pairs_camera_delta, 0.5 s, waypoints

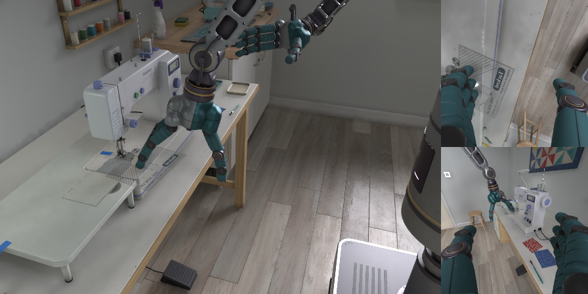R 165 -360 1433, -68 48 -55, -73 -38 57, 202, tips 0 -119 232, 37 116 235, 0 116 235, -37 116 235. L -110 51 1136, -22 81 55, 97 25 3, 202, tips 0 120 232, 37 -117 234, 0 -118 234, -37 -118 234. Camera 1472, 0 -85 -53

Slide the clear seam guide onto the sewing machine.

R: position x=+0 y=+0 z=+0 rotation rx=+0.0 ry=+0.0 rz=+0.0 | L: position x=+1 y=-5 z=+13 rotation rx=+0.0 ry=-2.6 rz=-2.8 thumb thumb_x=+0 thumb_y=+0 thumb_z=+0 index index_x=+0 index_y=+1 index_z=+0 middle middle_x=+0 middle_y=+2 middle_z=+1 ring ring_x=+0 ring_y=+4 ring_z=+1
